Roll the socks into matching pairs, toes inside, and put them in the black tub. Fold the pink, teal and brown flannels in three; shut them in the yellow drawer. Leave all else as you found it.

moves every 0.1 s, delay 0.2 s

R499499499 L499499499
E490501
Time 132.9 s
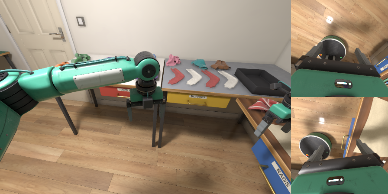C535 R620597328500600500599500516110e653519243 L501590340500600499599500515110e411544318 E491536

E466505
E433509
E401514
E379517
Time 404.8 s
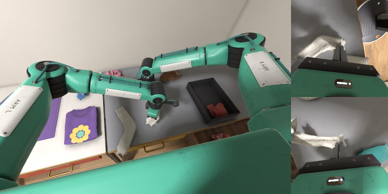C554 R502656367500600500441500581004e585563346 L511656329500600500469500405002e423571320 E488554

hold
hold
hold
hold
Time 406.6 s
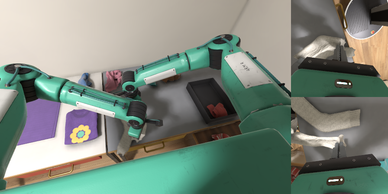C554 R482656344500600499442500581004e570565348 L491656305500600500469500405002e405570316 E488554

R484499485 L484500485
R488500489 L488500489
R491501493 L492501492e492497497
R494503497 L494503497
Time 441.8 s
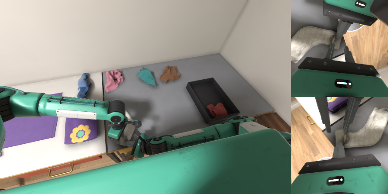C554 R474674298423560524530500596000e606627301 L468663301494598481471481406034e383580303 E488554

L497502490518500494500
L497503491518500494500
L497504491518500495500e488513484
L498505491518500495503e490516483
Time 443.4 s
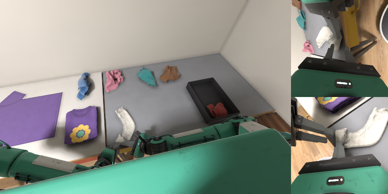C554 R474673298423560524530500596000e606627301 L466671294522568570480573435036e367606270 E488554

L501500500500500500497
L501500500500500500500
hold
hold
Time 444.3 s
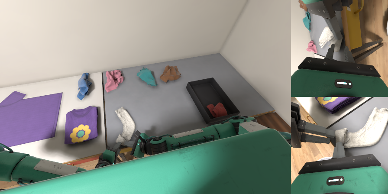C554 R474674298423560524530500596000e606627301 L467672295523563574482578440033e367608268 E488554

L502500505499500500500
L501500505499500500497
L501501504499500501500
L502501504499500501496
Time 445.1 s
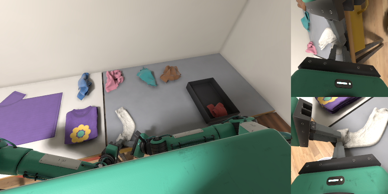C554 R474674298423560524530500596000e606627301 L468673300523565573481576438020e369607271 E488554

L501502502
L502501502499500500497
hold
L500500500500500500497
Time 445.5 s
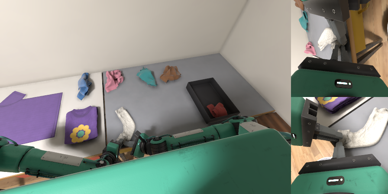C554 R474674298423560524530500596000e606627301 L469674302522566572480575437010e370607273 E488554

hold
hold
hold
hold
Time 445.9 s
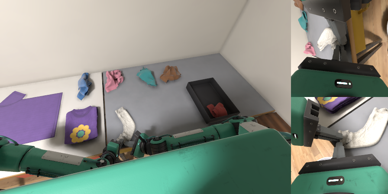C554 R474674298423560524530500595000e606627301 L469674302522567571480574436005e370607273 E488554

L500499499500500500505
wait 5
R502496497
R504491497
R507488498
R510488499 L501500499499500501500e502497506
R515487501500500499500 L501499500493500503500
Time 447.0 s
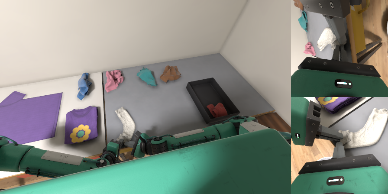C554 R474672298424560523530500596000e607626301 L469674302522567571480574436005e370607273 E488554

R520486504500500498500e516482509 L500498500486500504500
R527486507499500498500e522476509 L501497499483500505500
R530486507499500498500e526474505 L501496499482500505500
R526489506499500498500 L501496499482500506500
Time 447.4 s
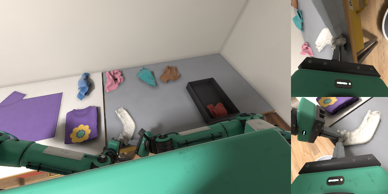C554 R481667299425561524530500596000e613621303 L469674302520574564478567429005e370604277 E488554

R519492504500500498500 L501495499482500506500
R510496501 L501495498483500505500
R503498500500500499500 L500496499483500505500
L500497499482500505500e511479522
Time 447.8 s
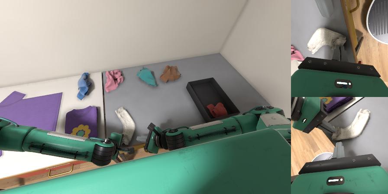C554 R491662302426564523530500595000e622611304 L469672302513590542473544414004e373596286 E488554

L501496500481500506500
L501496500482500506500
L501496500482500505500
L501496500482500505500
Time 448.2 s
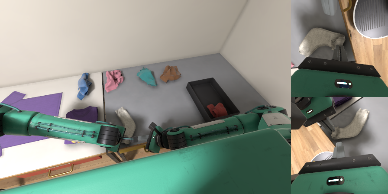C554 R492662302427564523530500595000e623611304 L469671303507597521471522407004e378589295 E488554

L501496500483500505500
L501497500489500503500
L500499499
hold
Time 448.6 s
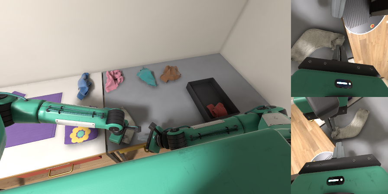C554 R492662302427564523530500595000e623611304 L470669303498600492471492405004e383585301 E488554

hold
hold
hold
R499500499
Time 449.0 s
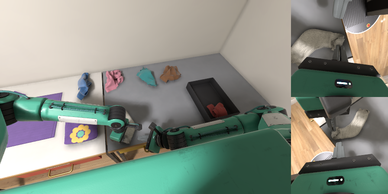C554 R492662302427564523530500595000e623611304 L470669303497599488471488405004e384584302 E488554

R499500499
hold
hold
R500499501 L500498500493500503500
R501499503 L500496500485500505500
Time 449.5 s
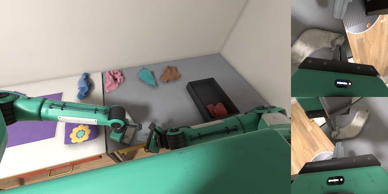C554 R492662302427564523530500595000e622611304 L470669303497599488471488405004e384584302 E488554

R502499504 L501495501482500506500
R502499504 L501495501482500505500
R501498503 L501495501482500505500
R500498502 L500495501482500505500
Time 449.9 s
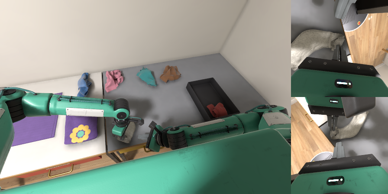C554 R492662303427564523530500595000e623610304 L470668304491595472472470409004e388584305 E488554

R501498503 L501495502482500506500
R501499504 L501496502483500506500
R501499504 L501496503483500505500
R501498503 L500496503483500505500
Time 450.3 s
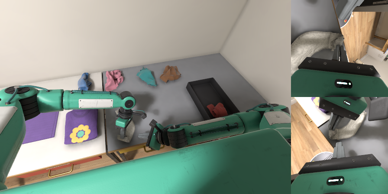C554 R493661305427564523530500595000e623609305 L470666305483581444476442422004e396586308 E488554

R501498503 L501495503483500505500e525507507
R501499503 L501495504484501505500e525506507
R501499503 L502496506489501504500e521503506
R501498503 L502497507493500502500e517498506
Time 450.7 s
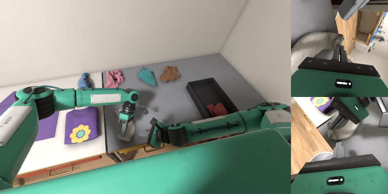C554 R494661307427564523530500595000e624608305 L471665307478563426481423440004e406590311 E488554

R500498503 L502497508496500501500e516495507
R500499503 L502498509496500501500e516496506
R501499504 L503499510497500501500e517496506
R501498504 L503501510498500501500e518496506
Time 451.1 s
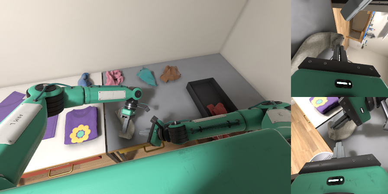C554 R494661309427564523530500595000e624606306 L472663310475554420484416448004e413589313 E488554

R501499503 L503504510498500501500e518499504
R501499503 L502505509498500501500e518501503
L501503505e512501502
Le505500501
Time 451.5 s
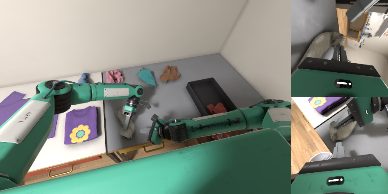C554 R495660310427564523530500595000e625605307 L473665315475550417485414452004e420588316 E488554

hold
hold
hold
hold
hold
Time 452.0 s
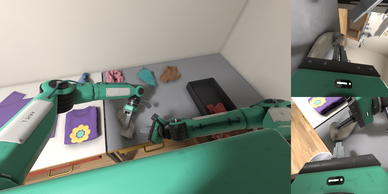C554 R495660311427564523530500595000e625604307 L474665316474550417485413452004e423588316 E488554

hold
R498499499 L499503499
R498499500 L499506499
R498499501 L499506499
R497499501 L500505499
R497499500 L500505500
R497499500 L499504500
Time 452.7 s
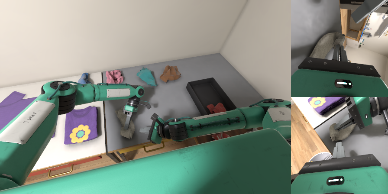C554 R494660311427564523530500595000e625604307 L474667316474550417485413452004e424589316 E488554

R498499500 L499503501
R498499501 L500503503
R497499501 L502502505
L502501506
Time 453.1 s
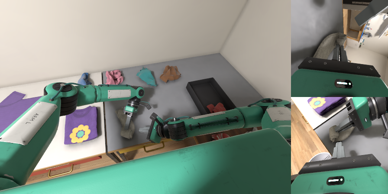C554 R493660312427564523530500595000e624605308 L474669317474550417485413452004e425591315 E488554

R498499500 L502501506
R498499500 L502501506
R497500500 L501501505
R497500500 L501501504
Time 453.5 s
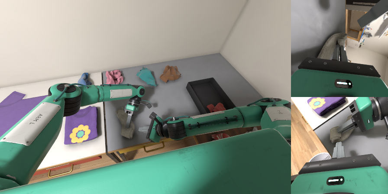C554 R493660313427564523530500595000e623605308 L474670320474550417485413452004e428592315 E488554

R498499500 L501500503
R498499500 L501500503
hold
hold
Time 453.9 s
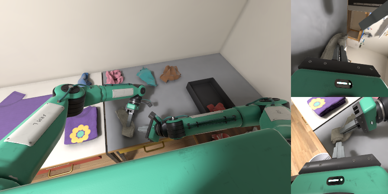C554 R492660313427564523530500595000e622605309 L475671322474550417485413452004e431593315 E488554

hold
R488503503
R477506506
R475507506e476510513
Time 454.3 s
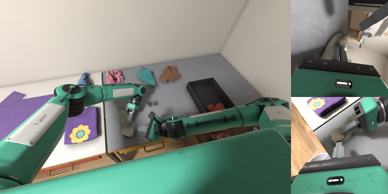C554 R492660313427564523530500595000e622605309 L476671323474550417485413452004e432593315 E488554

R480507504e481507510
R486507503e486506506
R491508501e490506503
R494509501
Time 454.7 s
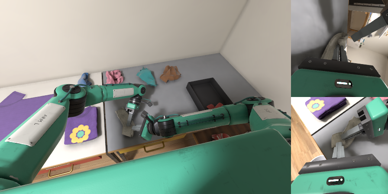C554 R484663316427564523530500595000e613610313 L476671323474550417485413452004e432593315 E488554

R495509500 L499499499
R496508500
R498508499
R499508499
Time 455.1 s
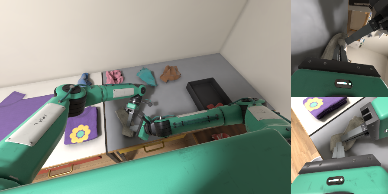C554 R480668317427564523530500595000e610612314 L476671323474550417485414452004e432593315 E488554

R500508499
R499507499
R499507499
hold
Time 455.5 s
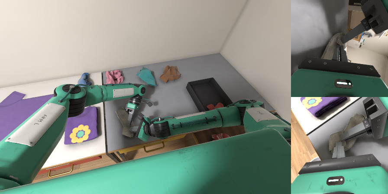C554 R479671317427564523530500596000e609614312 L476671323474550417485414452004e432593315 E488554

R500502499
R500502499
hold
L499499499500500500510
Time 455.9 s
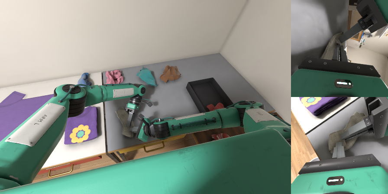C554 R479673317427564523530500596000e609615312 L476671323474550418485414452004e432593315 E488554

L499498499501500499505
L499497500502500499510
L499497501503500499500
L499496501504500499513
L500495502506500498500
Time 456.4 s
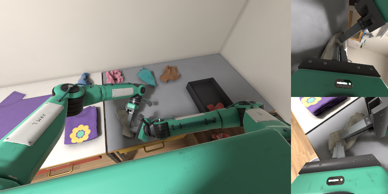C554 R479673317427564523530500596000e609615312 L476671323475552419485415450006e431592315 E488554

L500494504508500497503e490486504
L500492507509500497500
L501490508510500497500
L502490506510500497500
